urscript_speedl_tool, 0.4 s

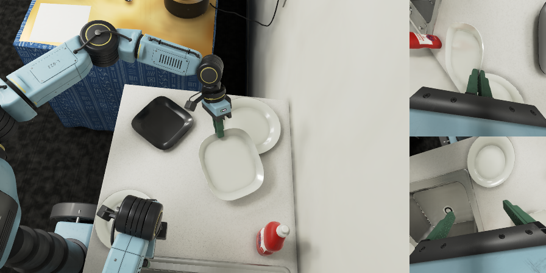R -74 804 130, 0 100 0, 7 0 100, 110. L 111 890 460, 21 85 -49, -35 53 77, 4. Camera 1924, 6 89 45, 100 -7 0

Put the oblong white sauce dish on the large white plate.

speedl(in_tool([0.000, 0.000, 0.000, 0.00, 0.00, 0.00]), a=5) # right
rq_move(0) # right
speedl(in_tool([-0.078, 0.086, -0.054, 0.01, -0.37, -0.57]), a=5) # left
rq_move(254) # left
